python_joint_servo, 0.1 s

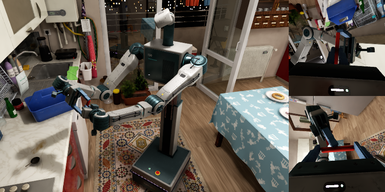R joints 51 14 78 83 -104 -159, 699 -175 381, 6 92 -40, 24 -40 -89, 99. L joints 66 -17 39 73 -104 -102, 698 -152 381, -41 -89 -22, 79 -46 41, 11. Torso joints 887. Camera 1266 576 1012, -71 -45 -54, -54 84 0
right.servo_j([0.882, 0.249, 1.364, 1.449, -1.823, -2.775])
right.gripper.move(0.099)
left.servo_j([1.148, -0.297, 0.683, 1.282, -1.808, -1.778])
left.gripper.move(0.011)
torso.move(0.887)

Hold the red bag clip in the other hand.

right.servo_j([0.883, 0.249, 1.363, 1.449, -1.822, -2.775])
right.gripper.move(0.110)
left.servo_j([1.148, -0.297, 0.682, 1.282, -1.811, -1.779])
left.gripper.move(0.000)
